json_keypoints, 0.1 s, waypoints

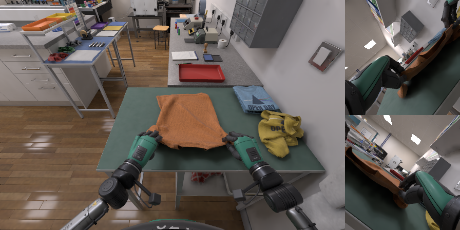R 385 -211 962, 68 17 -71, 69 18 70, 0, tips 15 45 122, 23 57 126, 5 55 125, -12 50 122, -28 52 109. L 385 58 966, 69 -20 -69, -60 36 -71, 0, tips 17 -46 121, 20 -60 126, 5 -57 125, -12 -53 121, -28 -55 109. Base. Head 0 45. Camera 92 0 1426, 69 0 -72, 0 -100 0
{"right": {"points": [302.5, -231.6, 1047.3, 377.6, -213.2, 955.1, 391.4, -209.6, 969.1], "thumb": [15.4, 45.2, 121.6], "index": [23.5, 56.7, 125.6], "middle": [4.7, 54.9, 124.6], "ring": [-12.4, 50.4, 121.8], "little": [-27.8, 52.2, 109.1]}, "left": {"points": [301.7, 82.2, 1049.0, 378.7, 61.8, 958.7, 390.8, 54.5, 972.9], "thumb": [17.1, -45.9, 121.5], "index": [20.4, -59.7, 125.8], "middle": [4.5, -57.5, 124.8], "ring": [-12.1, -53.1, 121.4], "little": [-28.0, -55.0, 109.3]}, "base": [0.0, 0.0, 0.000], "head": [0.000, 0.785]}

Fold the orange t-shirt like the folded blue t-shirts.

{"right": {"points": [277.9, -228.7, 1028.2, 352.9, -210.0, 935.9, 366.7, -206.6, 949.9], "thumb": [18.4, 64.3, 112.4], "index": [20.4, 42.2, 119.0], "middle": [4.4, 49.7, 122.2], "little": [-27.7, 53.1, 109.1]}, "left": {"points": [279.4, 89.0, 1030.6, 354.6, 64.9, 939.6, 366.9, 58.0, 953.8], "thumb": [18.3, -61.0, 113.9], "index": [20.5, -44.8, 119.8], "middle": [4.7, -52.3, 122.4], "ring": [-12.1, -54.0, 121.4]}, "base": [0.4, -0.4, 0.000], "head": [0.000, 0.784]}
